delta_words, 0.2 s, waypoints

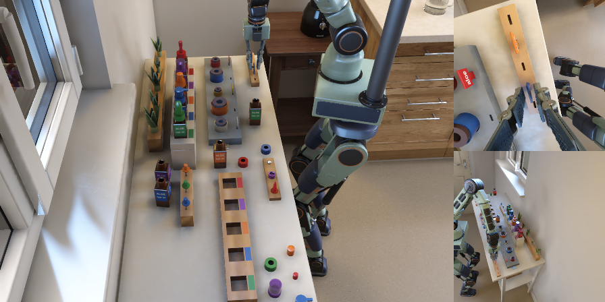R 112 1001 1533, 0 100 0, 100 0 6, 20. Base. Camera 1067, 0 69 72, 100 0 0

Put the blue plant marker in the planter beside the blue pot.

R up 1 tipaway 0
